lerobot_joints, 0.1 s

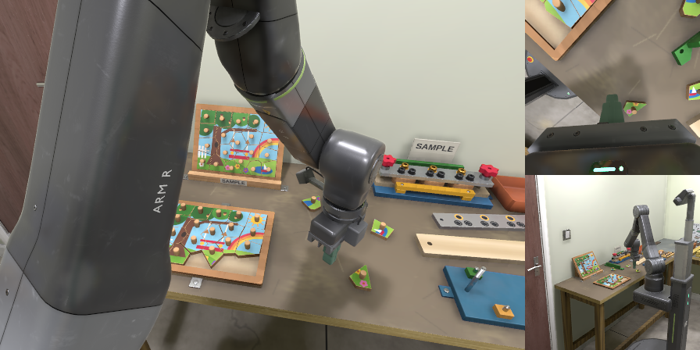R joints 29 39 100 0 41 -84, 404 -266 870, 0 0 -100, 82 -58 0, 0. Torso joints 449. Base. Camera 27 -186 1331, 79 12 -60, 16 -99 2
{"j1.pos": 29.0, "j2.pos": 38.5, "j3.pos": 100.2, "j4.pos": 0.1, "j5.pos": 41.3, "j6.pos": -83.8, "grip.pos": 0, "t1.pos": 449.4, "forward.pos": 0.0, "left.pos": 0.0, "turn_left.pos": 0.0}

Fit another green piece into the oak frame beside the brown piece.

{"j1.pos": 30.4, "j2.pos": 39.2, "j3.pos": 98.8, "j4.pos": 0.1, "j5.pos": 42.1, "j6.pos": -85.1, "grip.pos": 14, "t1.pos": 449.4, "forward.pos": -0.1, "left.pos": -0.2, "turn_left.pos": 0.0}
